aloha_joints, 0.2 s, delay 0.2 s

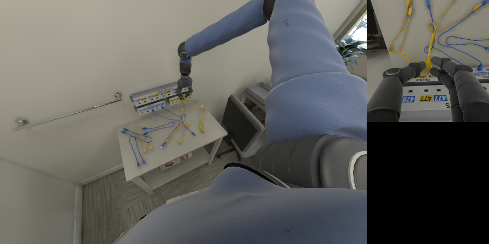R joints 114 42 -139 96 -54 10 59, 817 -400 271, 7 -1 -100, 13 99 0, 9, tips 0 -15 176, 15 16 178, -15 16 178. Torso joints 881. Base. Head -27 51. Camera 126 -42 910, 56 -28 -78, -45 -89 0
[1.983, 0.736, -2.429, 1.677, -0.936, 0.180, 1.023, 0.06, 0.000, -0.015, 0.176, 0.015, 0.016, 0.178, -0.015, 0.016, 0.178, 0.881, 0.000, 0.000, 0.000, -0.470, 0.889]

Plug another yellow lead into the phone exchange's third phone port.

[1.774, 0.824, -2.276, 1.461, -0.982, 0.150, 0.645, 0.00, 0.000, 0.000, 0.169, 0.015, 0.002, 0.172, -0.015, 0.004, 0.174, 0.880, 0.000, 0.000, 0.001, -0.469, 0.889]
